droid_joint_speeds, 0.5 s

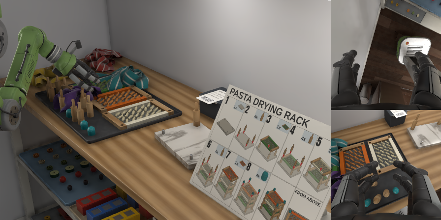R joints -23 -40 77 90 96 124 -86, 480 -205 159, 53 -47 -70, -66 -75 0, 33, tips 18 -24 146, 18 25 147, -18 25 147, -18 -25 147. L joints 55 -51 90 79 106 164 141, 246 437 68, 0 0 -100, 0 -100 0, 126, tips 18 74 147, 18 -74 147, -18 -74 147, -18 74 147. Torso joints 696. Base. Camera -744 -1438 803, 73 55 -41, 58 -81 -5

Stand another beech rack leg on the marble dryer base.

[-0.44, 0.02, -0.01, -0.16, -0.30, 0.25, 0.22, 0.74, 0.000, 0.000, 0.000, 0.000, 0.000, 0.000, 0.000, 0.000, 0.000, 0.000, 0.000, 0.000, 0.00, 0.00, 0.00, 0.00, 0.00, 0.00, 0.00, 0.00, 0.000, 0.000, 0.000, 0.000, 0.000, 0.000, 0.000, 0.000, 0.000, 0.000, 0.000, 0.000, 0.000, 0.000, 0.000, 0.000]
